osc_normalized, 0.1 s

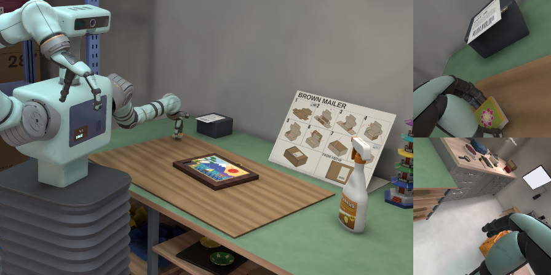R 362 -391 536, 0 0 -100, 100 0 0, 81, tips 13 -10 103, 18 89 104, 3 90 105. L -51 847 38, 0 0 -100, 26 -97 0, 40, tips 13 -13 104, 18 -65 105, 3 -66 105. Base. Camera 1137 -1366 874, -40 86 -32, 90 44 5

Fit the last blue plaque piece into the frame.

[0.000, 0.000, 0.000, 0.000, 0.000, 0.000, -1.00, 0.000, 0.000, 0.000, 0.000, 0.000, 0.000, 0.000, 0.000, 0.000, 0.023, -0.032, 0.019, 0.002, 0.000, -0.114, 0.37, 0.000, 0.000, 0.000, 0.000, 0.000, 0.000, 0.000, 0.000, 0.000, 0.000, 0.000, 0.000]
